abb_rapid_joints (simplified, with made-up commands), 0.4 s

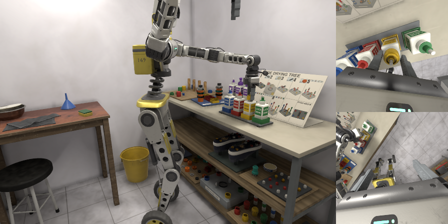R joints 158 28 -135 74 -36 106 -150, 407 -225 1345, 0 0 -100, 0 -100 0, 110. L joints 78 4 -85 53 -102 86 56, 546 18 925, 1 0 -100, 12 -99 0, 49. Torso joints 462. Base. Camera 281 -1269 1231, -17 94 -30, 99 17 -4
T_ROB_R: MoveAbsJ [158.2,27.9,-134.9,74.2,-36.3,105.5,-150.5], v10, fine, tool0;
T_ROB_R: g_MoveTo 110.0;
T_ROB_L: MoveAbsJ [78.2,3.9,-85.0,53.3,-102.3,86.1,56.1], v10, fine, tool0;
T_ROB_L: g_MoveTo 49.2;
Set_torso [462.1];
Set_base [0.0,0.0,0.0];

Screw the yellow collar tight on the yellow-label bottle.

T_ROB_L: MoveAbsJ [77.2,3.5,-82.9,52.8,-104.2,87.3,105.7], v30, fine, tool0;
